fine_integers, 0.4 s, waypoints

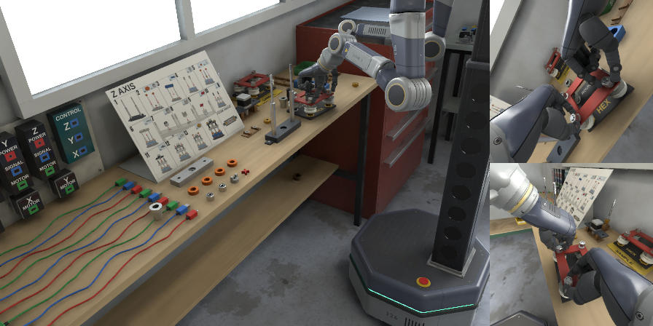R 391 59 79, -38 37 -85, 69 72 0, 8, tips 15 29 124, 16 59 126, 7 44 75, -10 40 66, -21 39 59. L 406 159 80, 7 22 -97, -95 30 0, 6, tips 15 -30 124, 16 -59 127, 7 -44 74, -10 -40 66, -22 -39 59. Base. Camera -336 1414 698, 56 -65 -51, -79 -61 -8
39136,5891,7949,-9695,-24200,-2788,769,1457,2851,12404,1564,5869,12587,654,4370,7452,-965,4024,6588,-2137,3886,5949,40572,15894,8008,-17352,23754,2020,632,1514,-3001,12434,1552,-5888,12650,664,-4377,7414,-1010,-4022,6568,-2165,-3875,5948,0,0,0

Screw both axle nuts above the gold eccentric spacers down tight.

38877,5771,7850,-15052,-21845,-4219,0,1564,4059,12104,1772,4798,12115,654,4372,7154,-965,4024,6288,-2037,3886,5649,40401,15989,7871,-11870,26673,1485,0,1618,-4356,12084,1759,-4731,12149,667,-4388,6942,-1003,-4015,6090,-2037,-3928,5532,4,2,-1
